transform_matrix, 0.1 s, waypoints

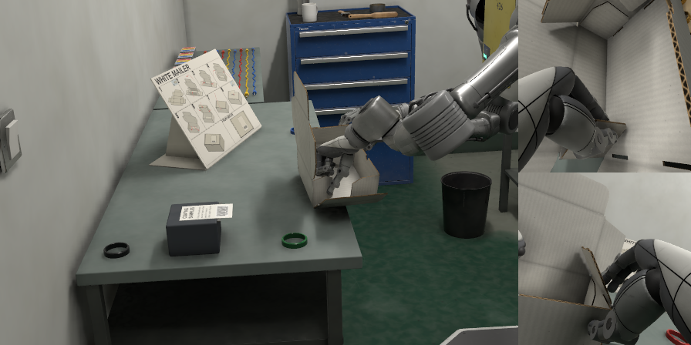R 461 -113 967, 69 22 -69, 73 -20 66, 52, tips 13 18 134, 22 89 135, 7 84 135, -11 81 131. L 550 82 914, 30 21 -93, -61 79 -2, 0, tips 17 -41 133, 18 -54 134, 7 -48 68, -11 -47 60. Base. Camera 686 1708 1580, 2 -94 -35, -100 1 -6
right matrix: 0.000 0.726 0.688 0.461 0.955 -0.204 0.215 -0.113 0.297 0.657 -0.693 0.967; gripper: 0.052; thumb: 0.013 0.018 0.134; index: 0.022 0.089 0.135; middle: 0.007 0.084 0.135; ring: -0.011 0.081 0.131
left matrix: -0.732 -0.609 0.305 0.550 -0.573 0.793 0.208 0.082 -0.368 -0.022 -0.929 0.914; gripper: 0.000; thumb: 0.017 -0.041 0.133; index: 0.018 -0.054 0.134; middle: 0.007 -0.048 0.068; ring: -0.011 -0.047 0.060
base: 0.000 0.000 0.000

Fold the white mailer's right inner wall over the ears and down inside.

right matrix: -0.154 0.794 0.589 0.464 0.962 -0.016 0.274 -0.104 0.227 0.608 -0.761 0.964; gripper: 0.051; index: 0.024 0.088 0.135
left matrix: -0.732 -0.612 0.299 0.550 -0.574 0.791 0.212 0.082 -0.366 -0.017 -0.930 0.917; thumb: 0.022 -0.075 0.116; index: 0.024 -0.027 0.119
base: 0.000 0.000 -0.001
